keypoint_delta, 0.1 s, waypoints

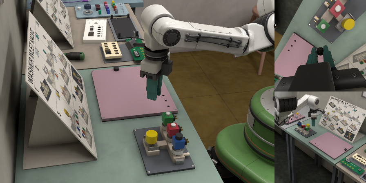R 61 628 949, 0 100 0, -46 0 -89, 19. Base. Camera 744, 1 55 84, 100 -2 0

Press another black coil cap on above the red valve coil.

R526497453491501483509501516 B500500500
